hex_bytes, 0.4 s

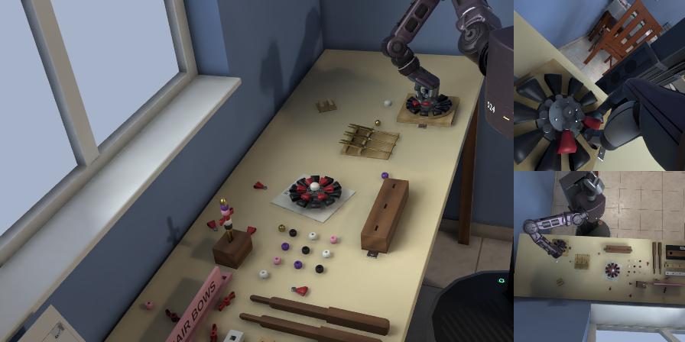R 388 964 1714, 0 100 0, 92 0 -39, 8, tips 12 23 104, 14 50 106, 6 37 59, -8 34 53, -18 33 48. Base. Camera 1021, -7 55 83, 99 13 0

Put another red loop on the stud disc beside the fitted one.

7F07FB8288007FD7E4FFF800800800800800800800800800800800800800800800800800800
